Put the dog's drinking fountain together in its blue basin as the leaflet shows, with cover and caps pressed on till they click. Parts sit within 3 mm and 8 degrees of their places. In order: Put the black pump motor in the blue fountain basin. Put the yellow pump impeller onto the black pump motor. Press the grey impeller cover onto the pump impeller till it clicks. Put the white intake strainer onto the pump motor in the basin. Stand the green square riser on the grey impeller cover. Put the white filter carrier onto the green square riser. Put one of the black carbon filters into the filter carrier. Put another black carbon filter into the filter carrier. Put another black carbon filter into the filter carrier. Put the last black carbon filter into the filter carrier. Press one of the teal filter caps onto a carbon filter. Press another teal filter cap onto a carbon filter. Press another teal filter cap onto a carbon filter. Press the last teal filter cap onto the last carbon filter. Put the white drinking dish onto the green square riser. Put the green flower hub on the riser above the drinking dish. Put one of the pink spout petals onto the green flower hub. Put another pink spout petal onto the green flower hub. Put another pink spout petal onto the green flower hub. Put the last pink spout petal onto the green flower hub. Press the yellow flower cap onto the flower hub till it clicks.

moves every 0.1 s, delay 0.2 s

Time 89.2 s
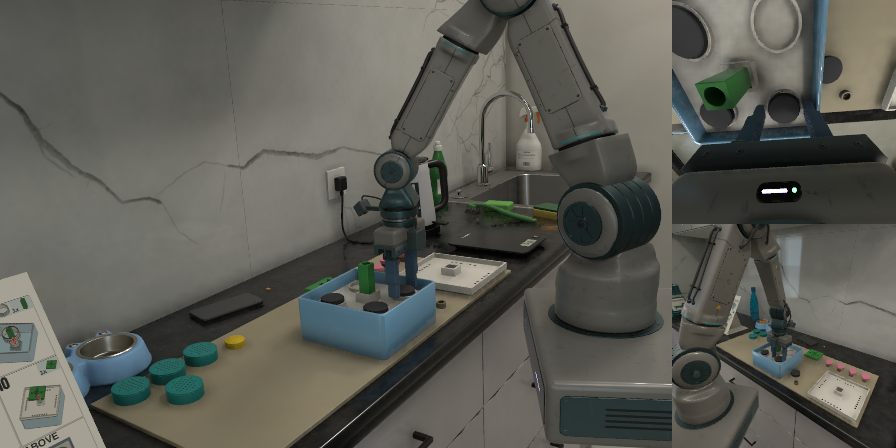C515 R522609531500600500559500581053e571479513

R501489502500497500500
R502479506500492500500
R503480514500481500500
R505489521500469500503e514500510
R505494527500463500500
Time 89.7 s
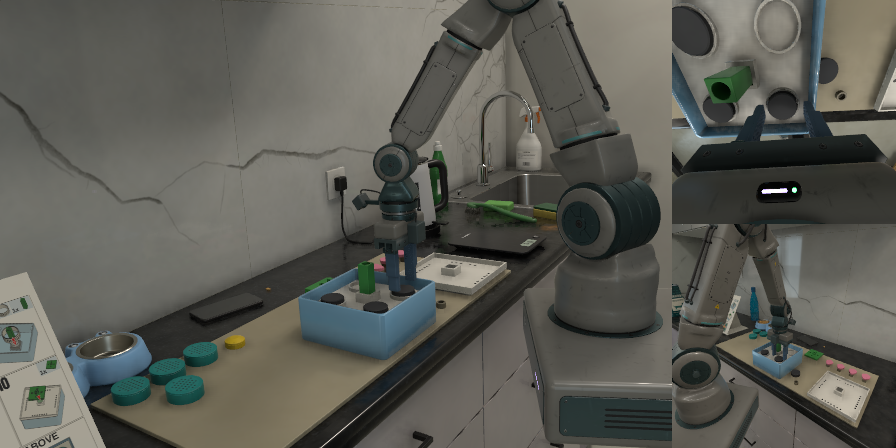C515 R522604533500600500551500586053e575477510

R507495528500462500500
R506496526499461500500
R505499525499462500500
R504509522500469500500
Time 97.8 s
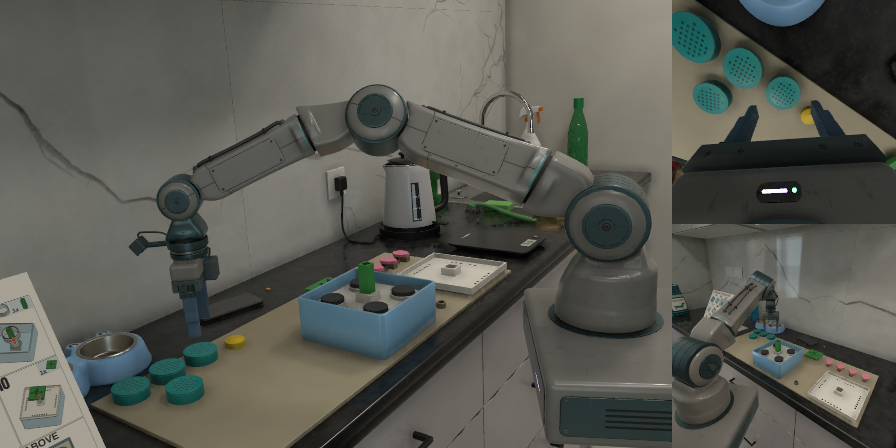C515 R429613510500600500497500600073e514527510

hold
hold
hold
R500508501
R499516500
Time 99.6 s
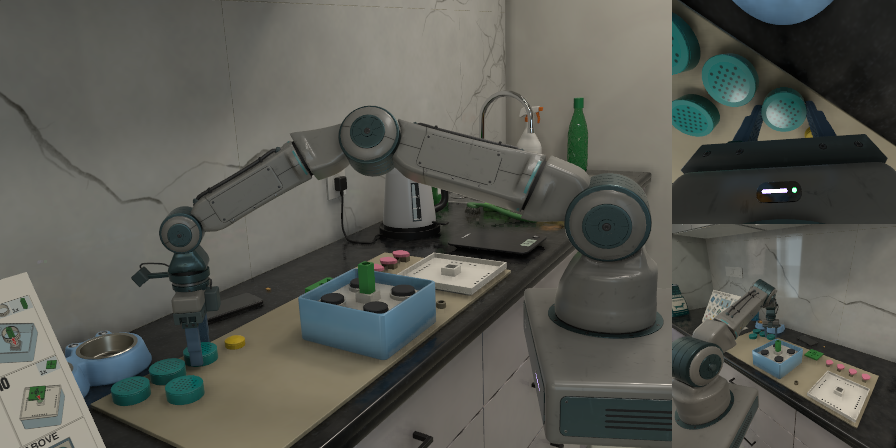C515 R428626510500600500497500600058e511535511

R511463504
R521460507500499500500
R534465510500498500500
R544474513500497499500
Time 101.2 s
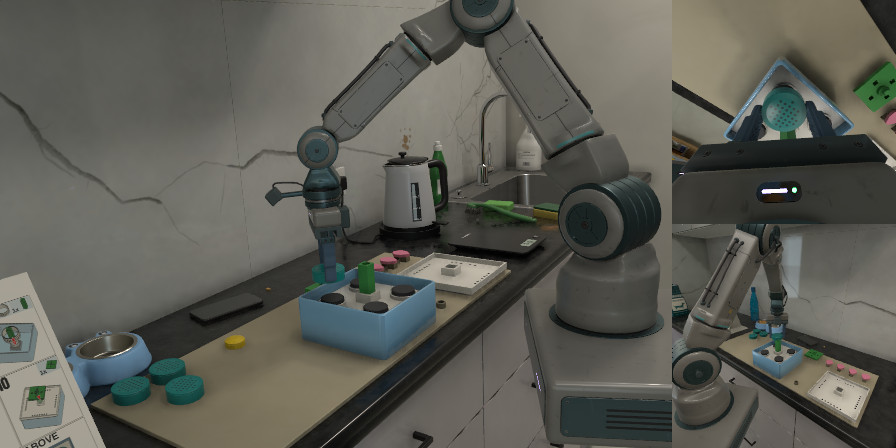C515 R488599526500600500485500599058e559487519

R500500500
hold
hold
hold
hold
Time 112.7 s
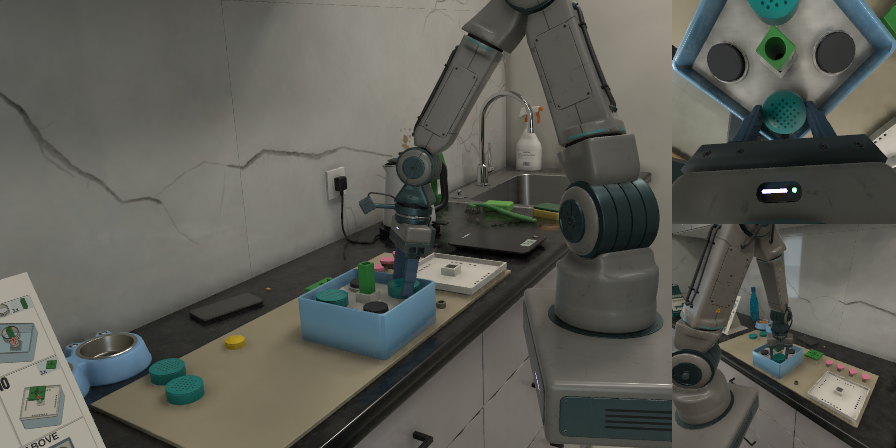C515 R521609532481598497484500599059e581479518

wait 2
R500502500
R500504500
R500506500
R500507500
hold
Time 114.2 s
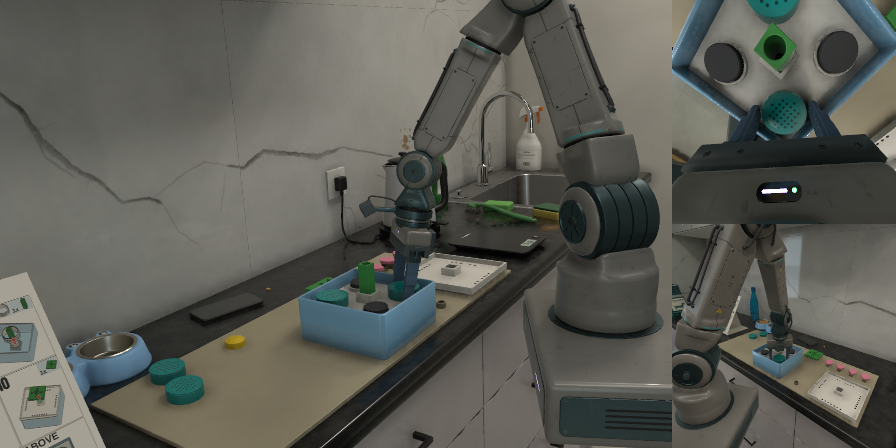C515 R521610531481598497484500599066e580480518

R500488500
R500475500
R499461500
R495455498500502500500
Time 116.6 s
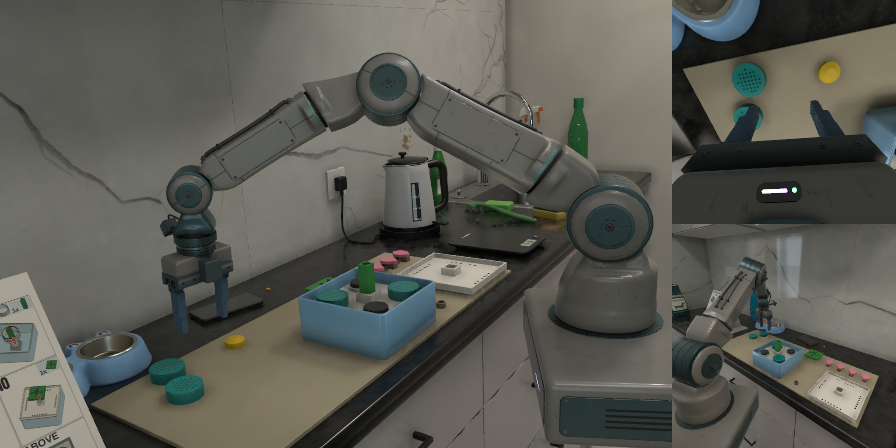C515 R431607500495600504568500573072e518515503

R476521492500506500500
R489521497500503501500
R497513501500501501500
hold
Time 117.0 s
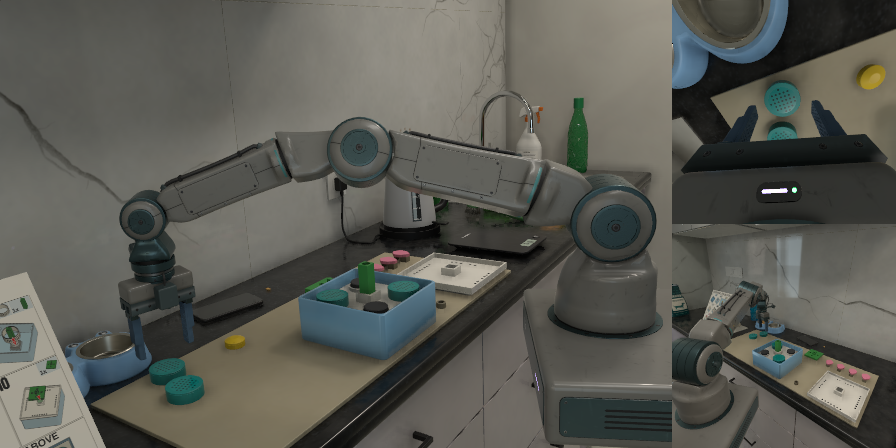C515 R417616495497600504577499564075e506537495

hold
hold
R501508500
R501516499
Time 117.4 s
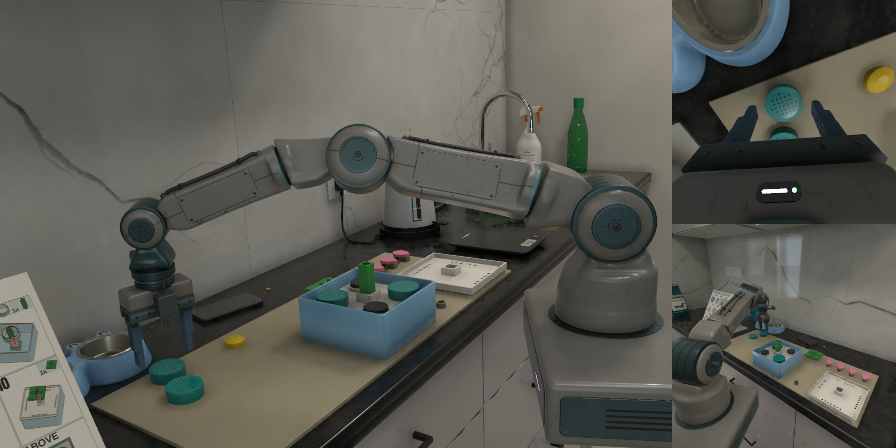C515 R417618495497600504578500563075e505540494

R500519498
R500516498
R500509500
hold
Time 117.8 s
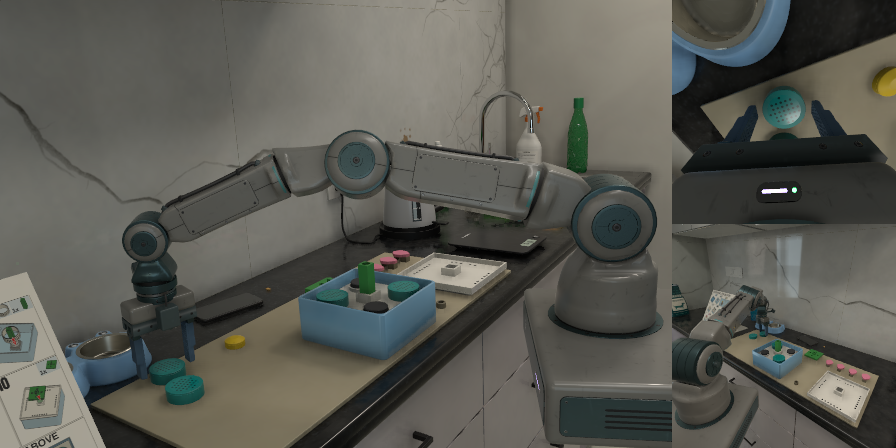C515 R417624495497600504578500563075e505542494

hold
R500500500500500500472
hold
hold
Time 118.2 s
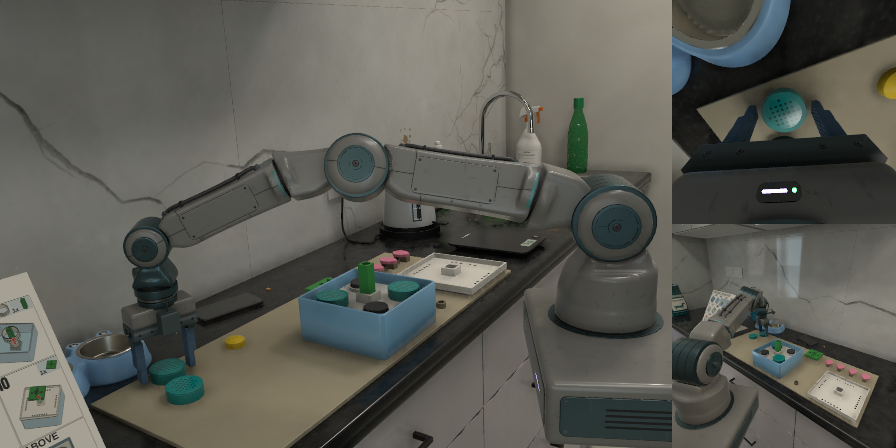C515 R417626495497600504578500563072e504543494

hold
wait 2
R501488500e502493503
R504475501e507481506
R518467504500503500500e514460511
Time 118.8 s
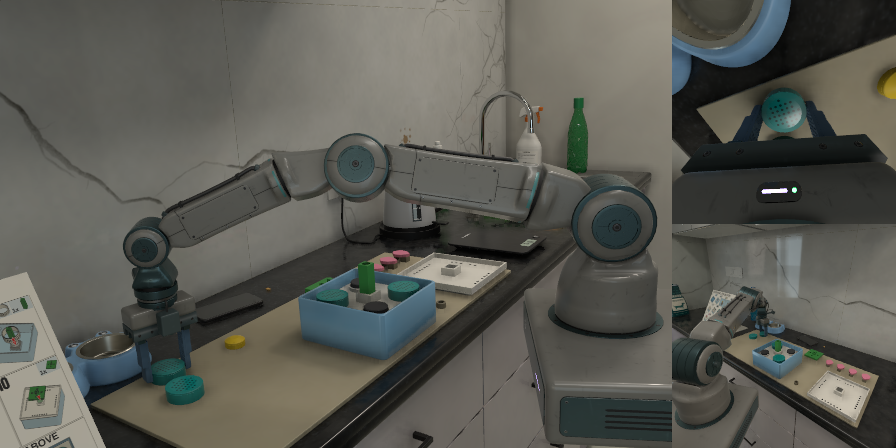C515 R417626495497600504578500563058e504543494

R533469507500505500500
R545475511500507500500
R552483512500509499500
R555488511500509499500
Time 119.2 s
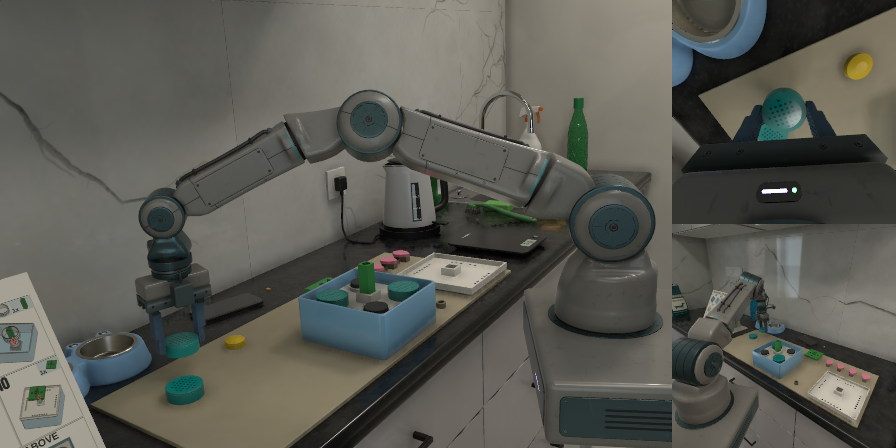C515 R426613497496600504581501559058e510528498

R555489511500509499500
R555488511500509500500
R554488511500509499500e537463505
R554488512500509499500
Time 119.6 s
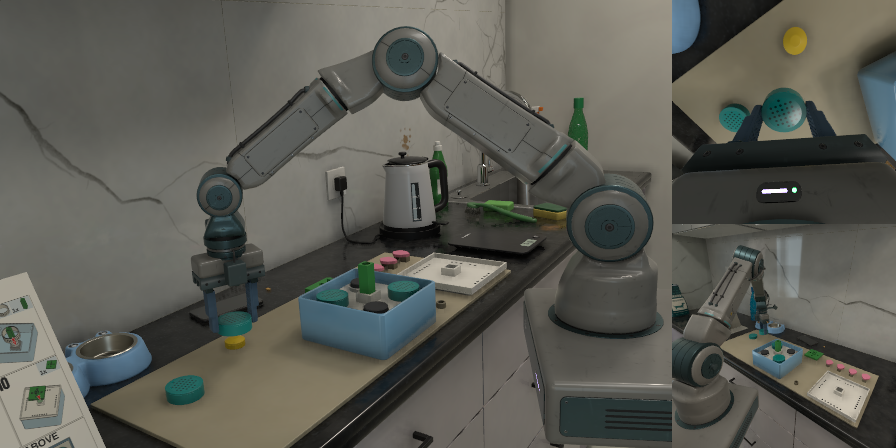C515 R449608501497600505588500548058e525506502

R554489512499509499500
R554489511499509500500
R554488511500509500500
R554488512500509499500
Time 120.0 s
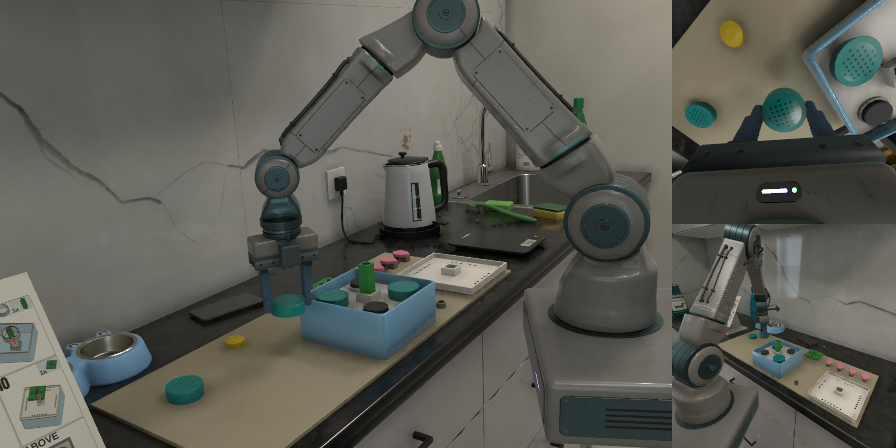C515 R472603506497600505593501536058e541491502

R553489512500509499500
R552489512500509499500
R548491510500508499500
R534501507500506499500
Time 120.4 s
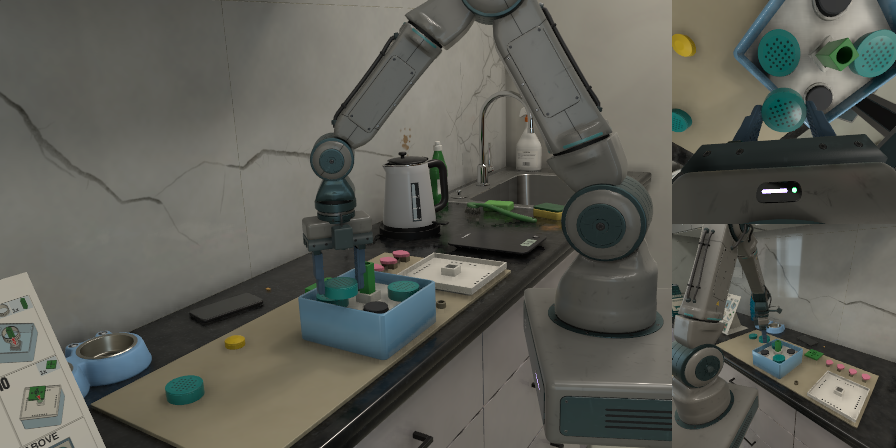C515 R495598510498600505597501523058e559480499

R517511504
R505511502
R501504500500500500500
hold
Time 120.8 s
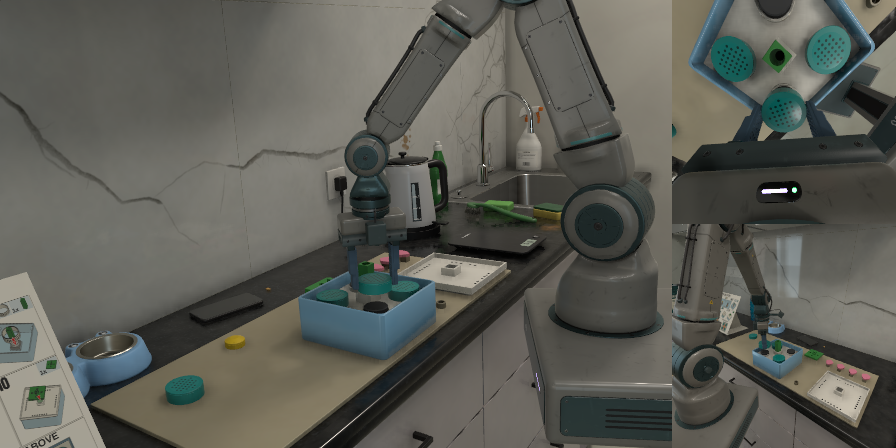C515 R508599512499600505599500516058e568476496

hold
hold
hold
R500500501
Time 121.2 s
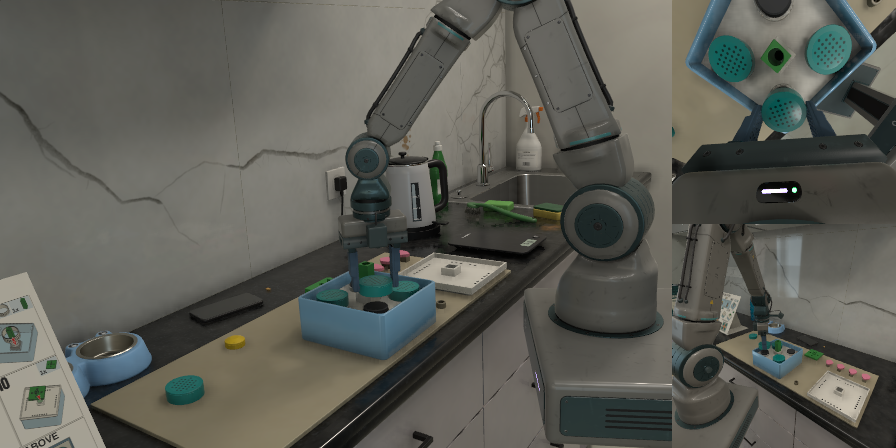C515 R508599512499600505599500516058e567476496

hold
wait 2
R500507499
R500515499500501501500
R500516499
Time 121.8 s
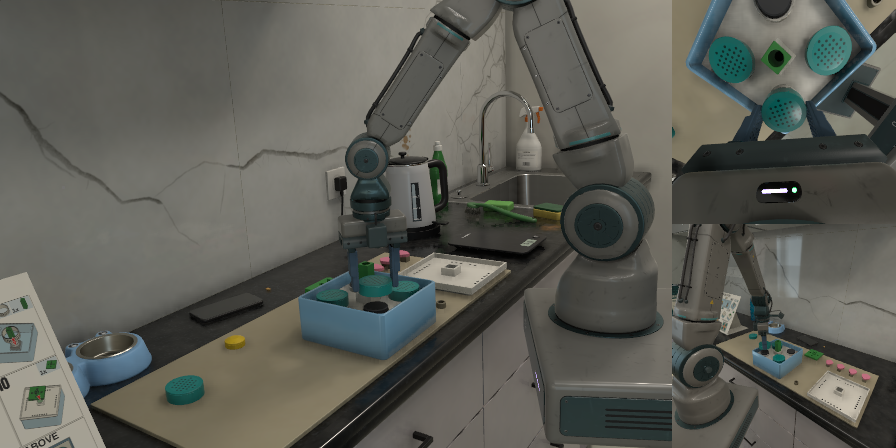C515 R508599513499600505599500516058e567476496

R500511499501500501500
R500508499
R500508500
R500508501
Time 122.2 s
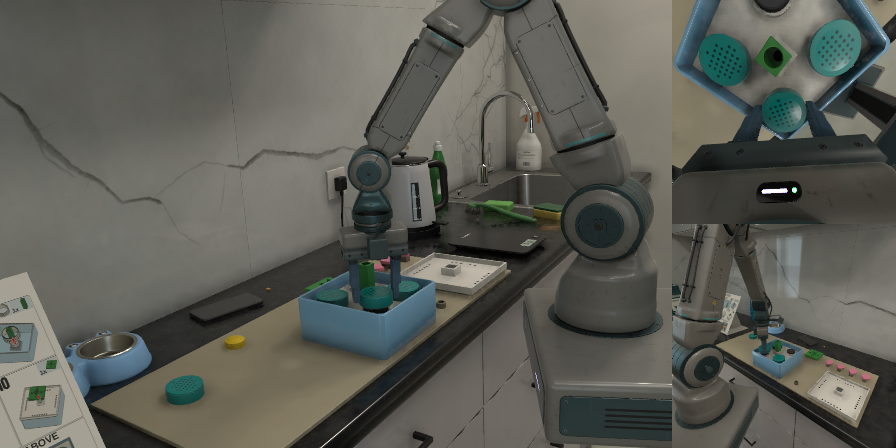C515 R508605512498600505599501516058e563478498

R500509500
R500508499e495504506
R500508499
R500505500
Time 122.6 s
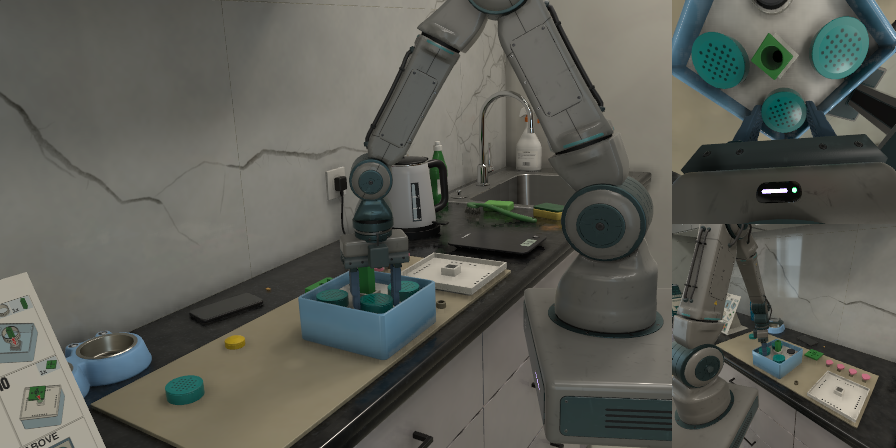C515 R508608512497600506599502516059e561479499

hold
hold
R500504500
R500506500
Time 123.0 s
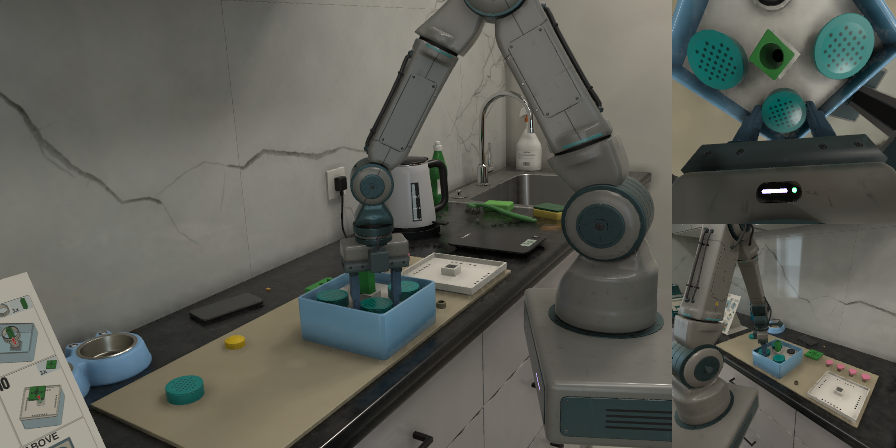C515 R508610512498600506599501516058e560480500

R500507500
R501508500
hold
hold
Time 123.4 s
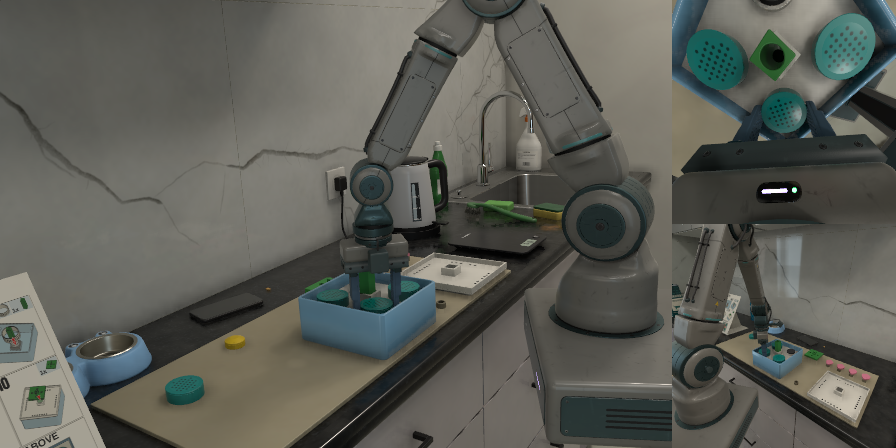C515 R508610512498600506599501516058e559480500

hold
R501504500
R501500500
R501499500
R501497500
hold
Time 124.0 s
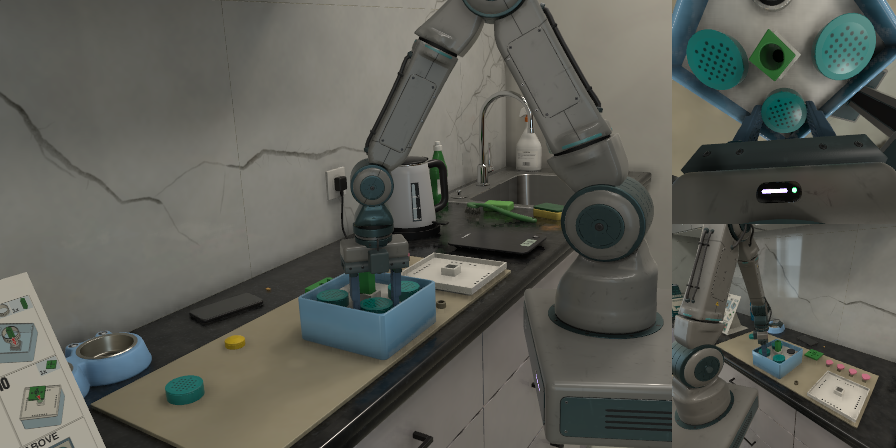C515 R508610512497600506599502516058e560480500

hold
hold
R500500500
R500502500
hold
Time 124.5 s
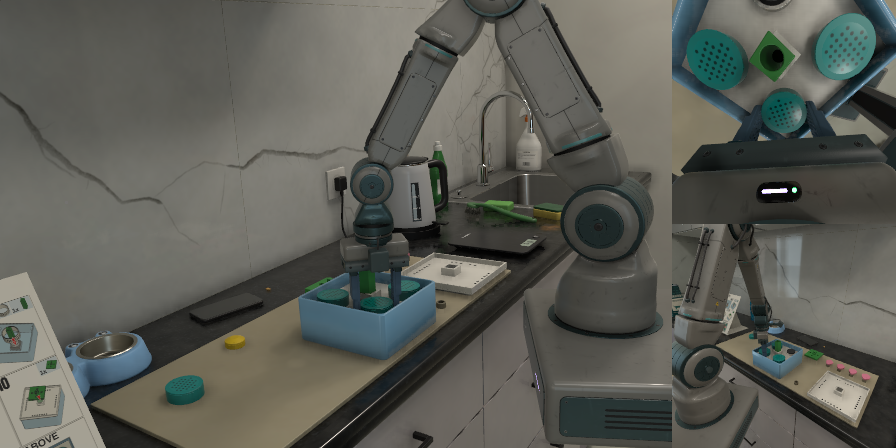C515 R508610512497600506599502516058e560479500

hold
hold
R501500500499500500510
R501500500499500500508
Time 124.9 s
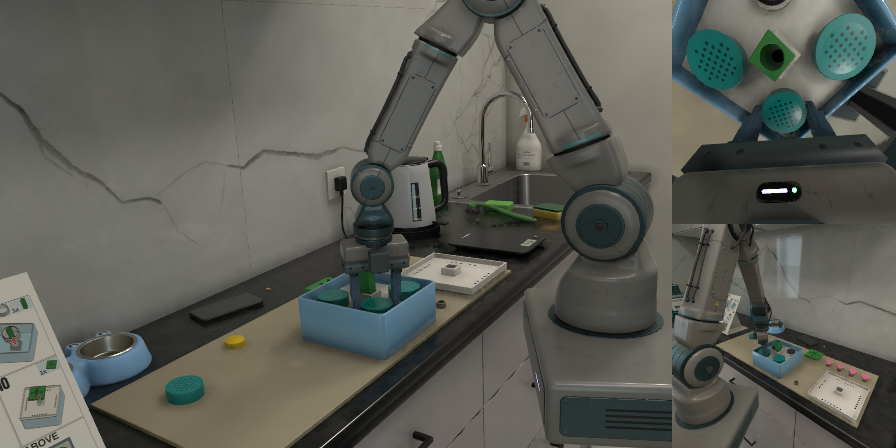C515 R508610512497600506599502516058e560480500

hold
R499500500
hold
hold
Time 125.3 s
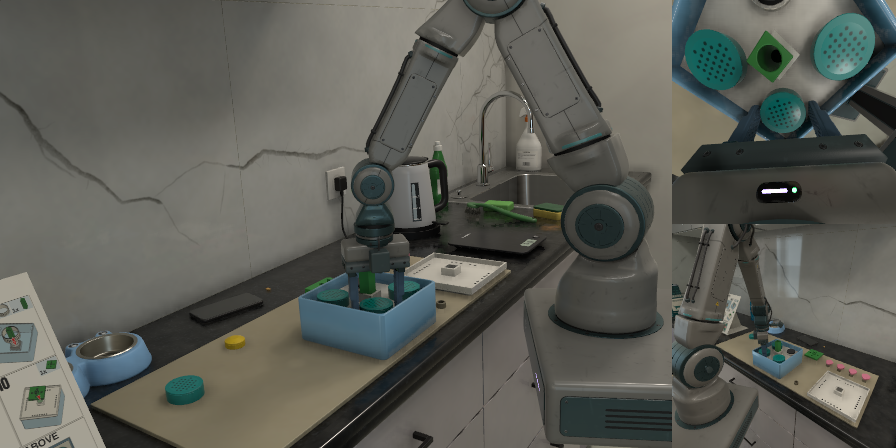C515 R508610512497600505599502516066e560480500

hold
R499489499
R496479498
R483476492
R469481486500500499500
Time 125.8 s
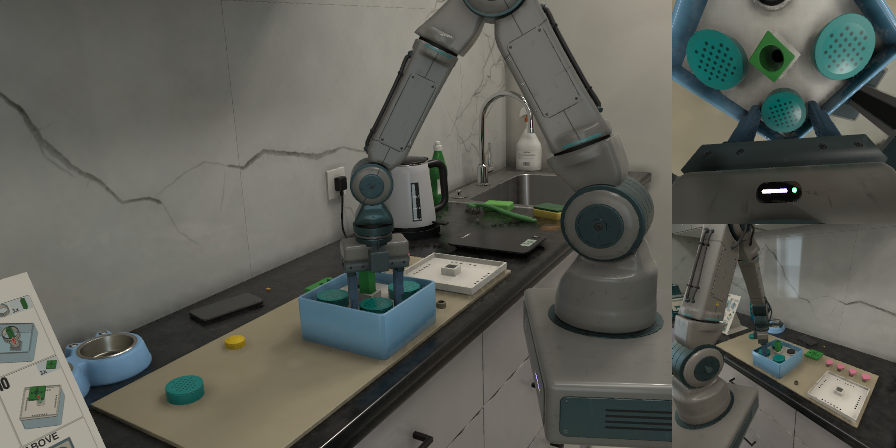C515 R507609512497600505599502516066e561479500

R458492481499500499500
R454502479499500499503
R452507478
R451507478499500500500
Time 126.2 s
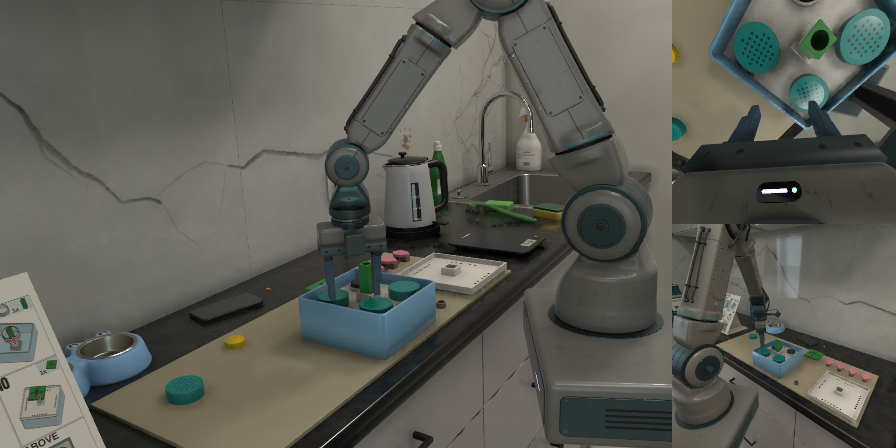C515 R496601507498600505599501516066e559479498

R452507478
R453507479499500500500
R452508479499499500500e466526499
R452508479499500500503
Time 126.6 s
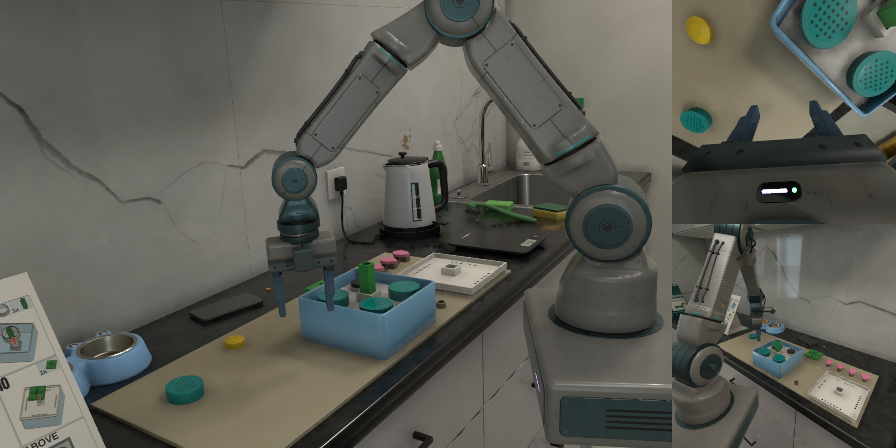C515 R475604498499600504599500516069e543488498

R452507479499500500500
R452507478
R452507478499500501500
R453508478498500501500
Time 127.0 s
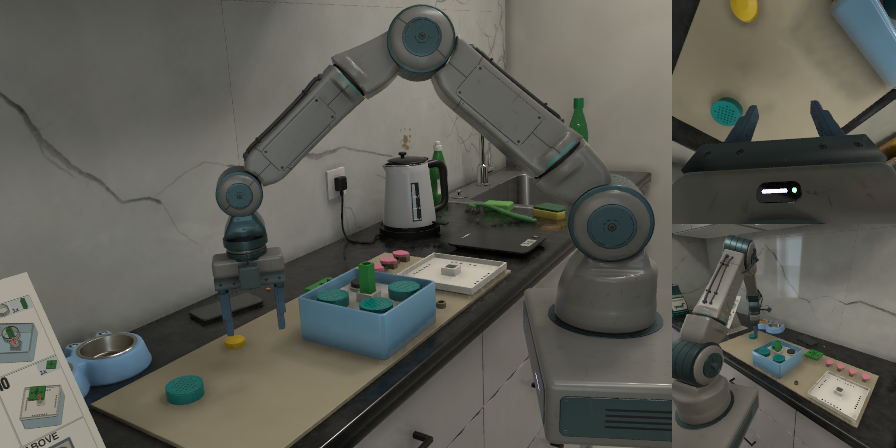C515 R455607490500600502599499516072e528500496

R457511480
R464515483499500500500
R478519490
R491520496
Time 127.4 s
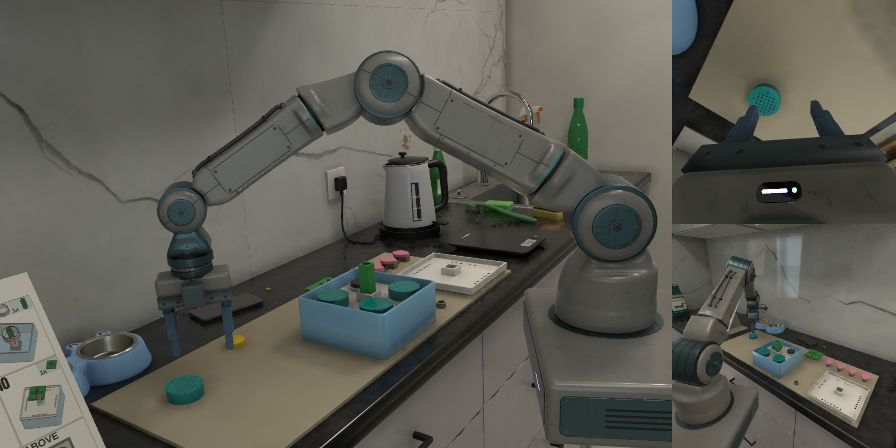C515 R435611481500600500599500516072e515516491

R498512500
hold
hold
hold
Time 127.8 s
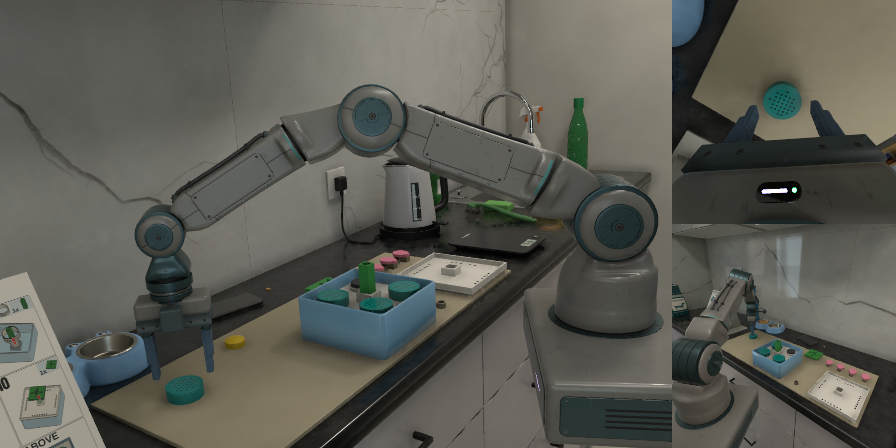C515 R429618478500600500599500516072e510525488

hold
R500508499
R499516498
R499520499
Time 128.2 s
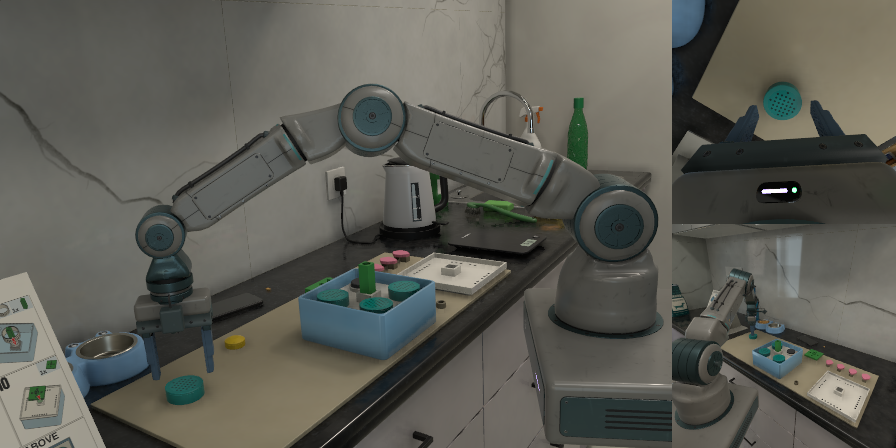C515 R429618478500600500599500516072e510525489

R500517500
R500509501
R500503500
hold
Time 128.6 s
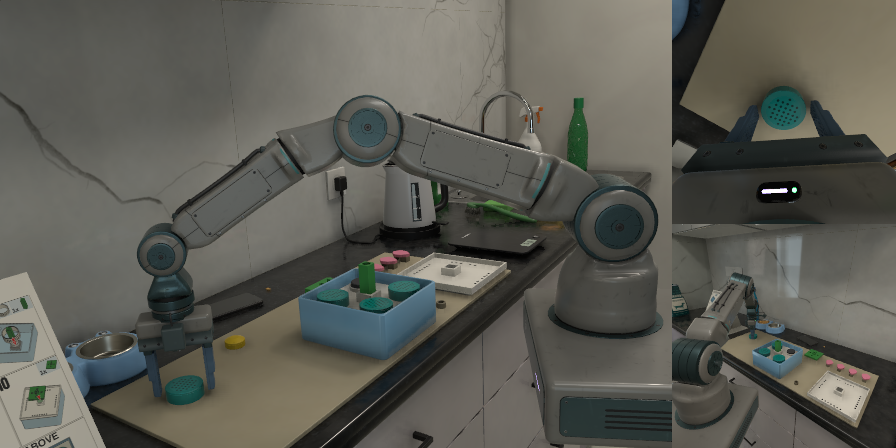C515 R429626478500600500599500516072e508529488

R501500500500500500475
hold
hold
hold
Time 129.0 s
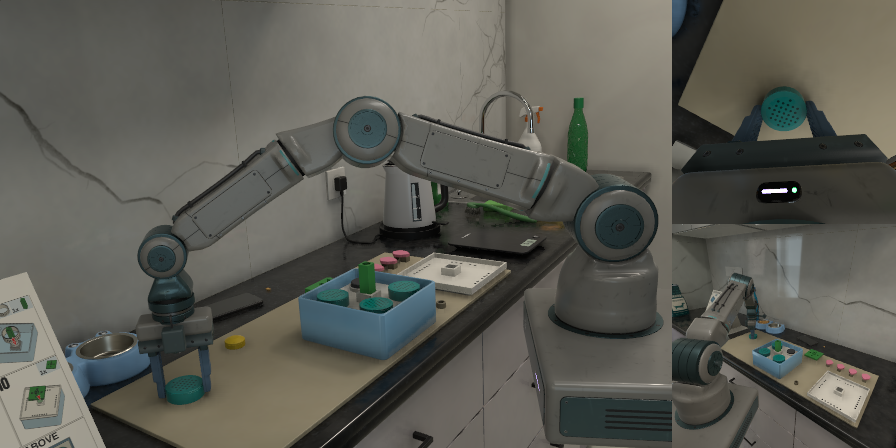C515 R429626478500600500599500516059e508529488

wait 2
R500487500e502495504
R500473501
R502459503
R507454506
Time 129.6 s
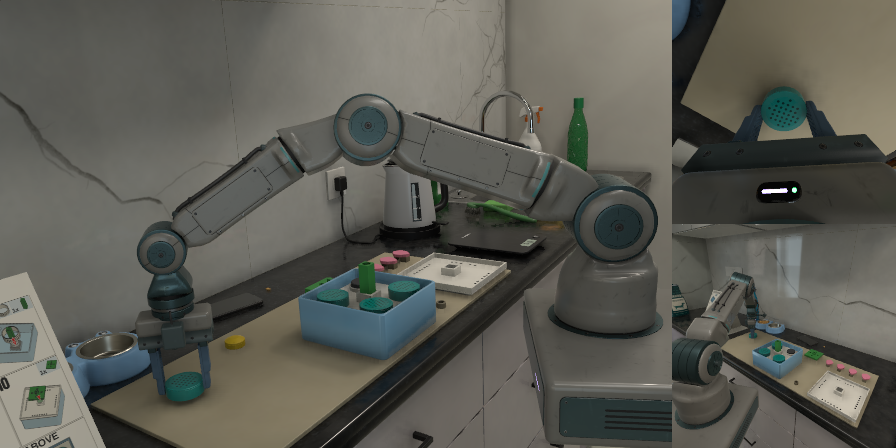C515 R429622478500600500599500516059e508528489

R520464518
R533479531
R541489539
R542492540
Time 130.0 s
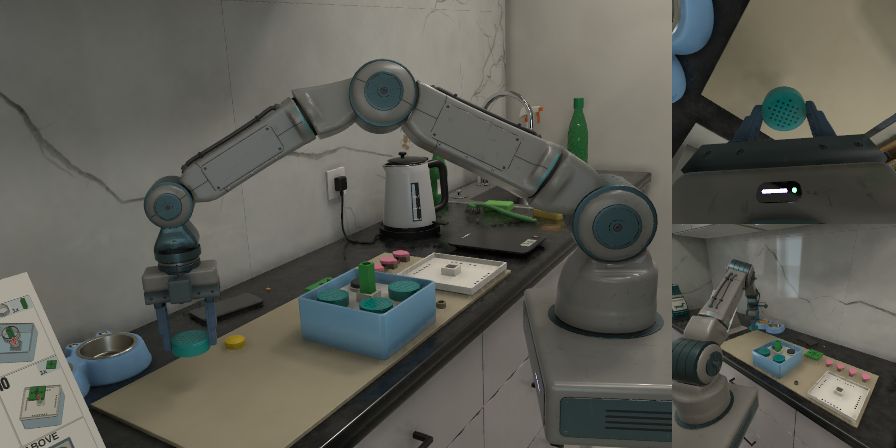C515 R435607483500600500599500516059e515517491

R542493540
R541494539e530475522
R541493539
R541493539
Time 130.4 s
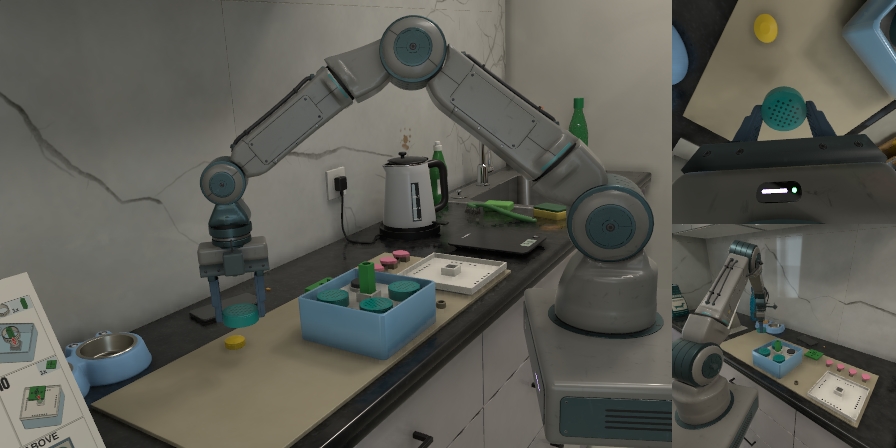C515 R453603500499600500599501516059e528502500

R542493539
R542494539
R541493539
R541493539
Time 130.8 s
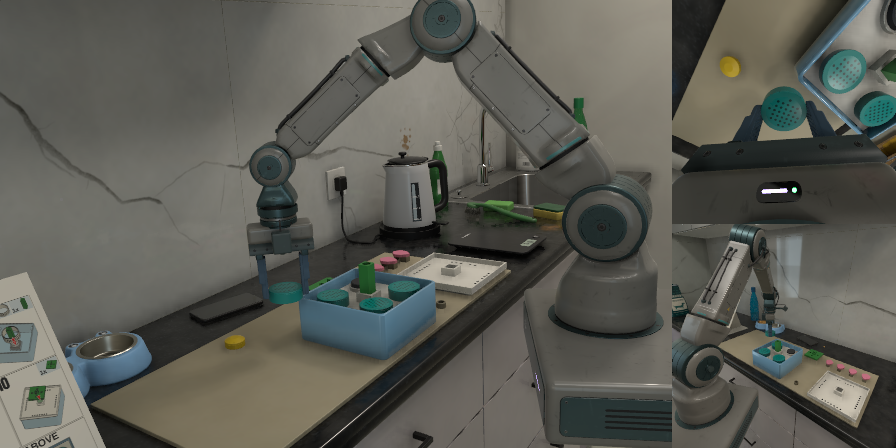C515 R471601516500600500599500516059e541492507

R541493539
R541494539
R540494538e527490510
R537495535
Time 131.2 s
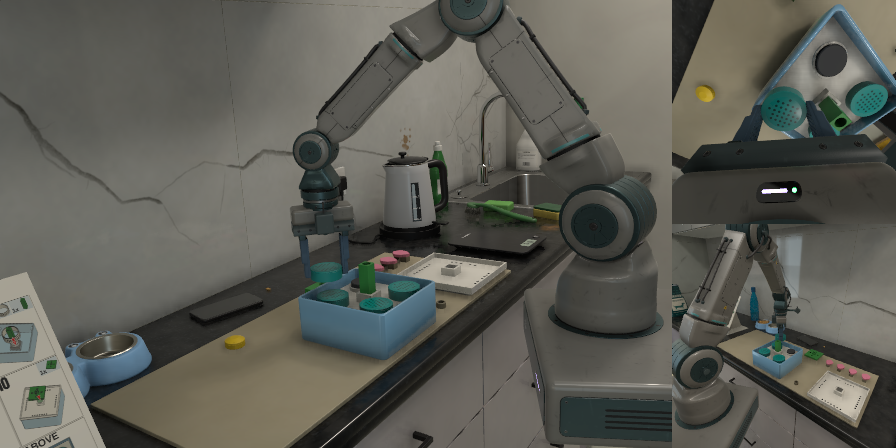C515 R491597534500600500599500516059e557484511

R526504525
R513513513
R504511504
R501504501
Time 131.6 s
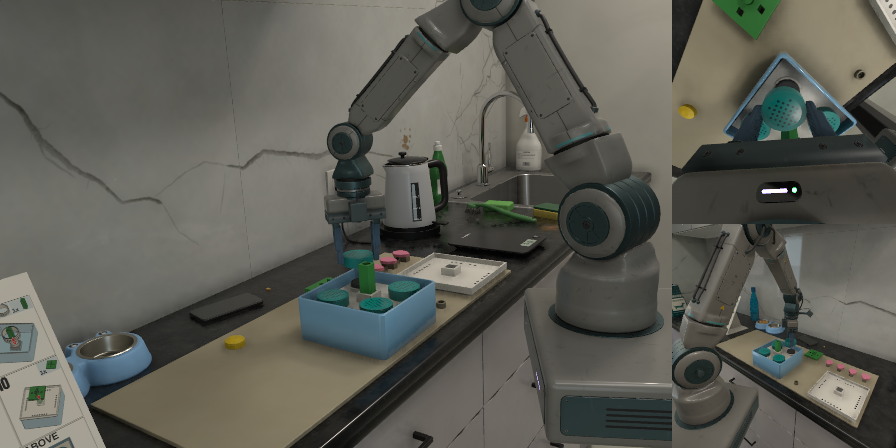C515 R502598545500600500599500516059e563482514

hold
R500500500
hold
hold
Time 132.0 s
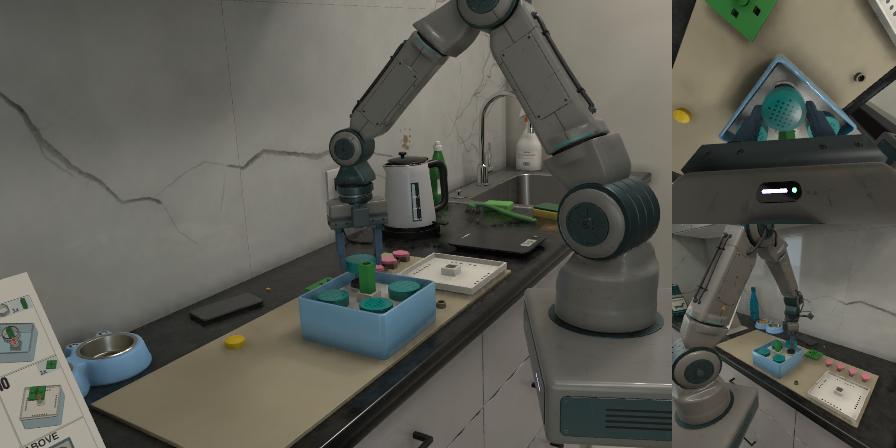C515 R503600545500600500599500516059e563483515

hold
R501507501
R502513501
R501514501
R500510500
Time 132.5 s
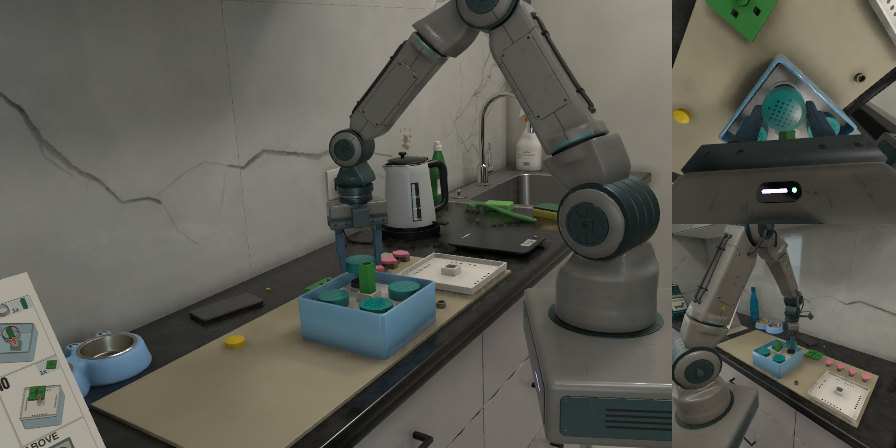C515 R503602546500600500599500516059e562484517

R500508500
R500507500
R500508500
R500509499
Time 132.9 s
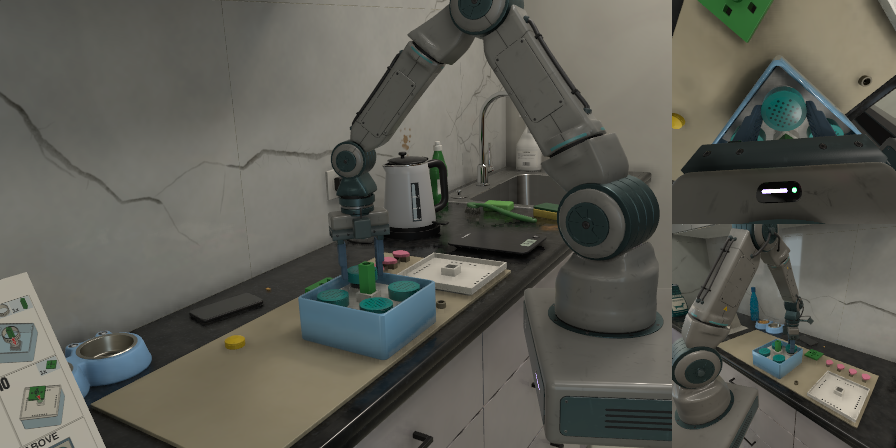C515 R503606546500600500599500516059e560485518

R500509499
R500507500
R500508500
R500507500
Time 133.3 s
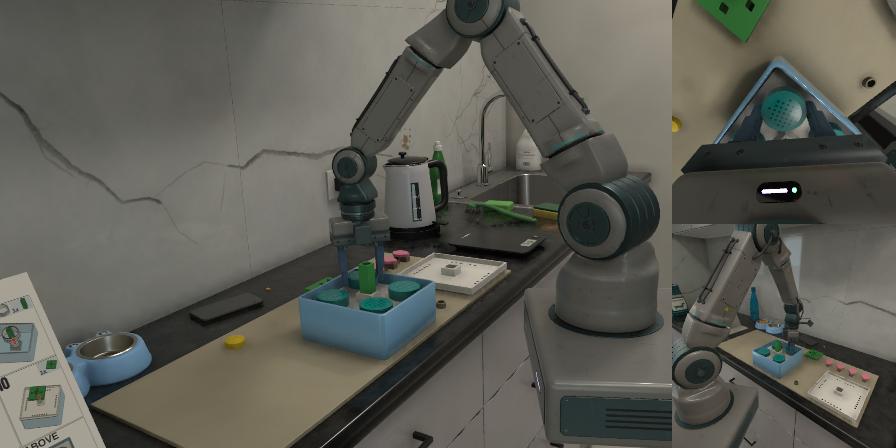C515 R503608546499600500599500516059e559486519

hold
hold
R500500500
R500493500
R500485500
